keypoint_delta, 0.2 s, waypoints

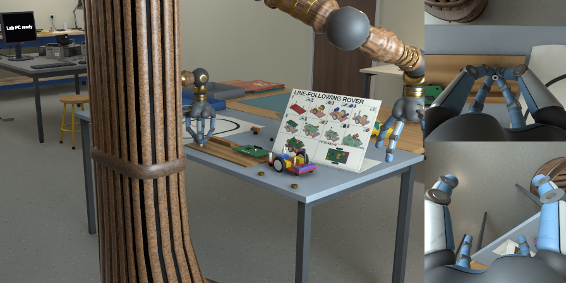R 627 500 1663, 0 100 0, -64 0 77, 195, tips 0 -110 179, 109 0 179, 0 109 179, -109 0 179. L -56 647 2357, 0 100 0, -100 0 9, 8, tips 0 15 178, 14 1 179, 1 -13 179, -13 0 178. Base. Camera 1467, 0 27 96, 100 1 0

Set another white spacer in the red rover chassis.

R500500500500499500500500500 L500482499509501500492501502t500490494i483499490m499517490r517501490
